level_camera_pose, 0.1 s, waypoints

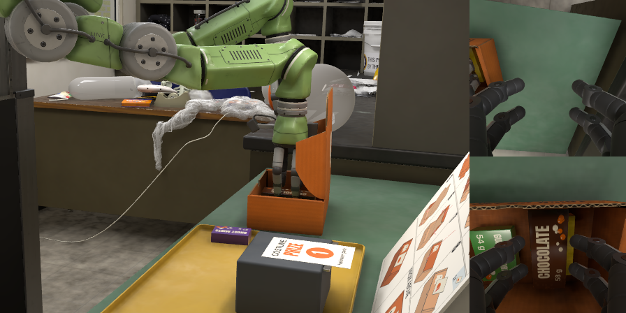R 120 316 1167, 1 100 3, 20 -3 98, 49, tips 19 -33 146, 18 33 147, -18 33 147, -18 -32 146. L 135 193 1374, 20 98 -5, 22 0 98, 53, tips 18 34 147, 18 -34 147, -18 -35 146, -18 35 146. Base. Camera 369, 1 22 98, 100 -3 0
R530579542501600503520497598049t500500500i500500500m500500500r500500500 L534548593520598495522500598053t500500500i500500500m500500500r500500500 B500500500

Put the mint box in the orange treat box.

R529575541500600503520497598050t500501500 L534548593520598496522500598053
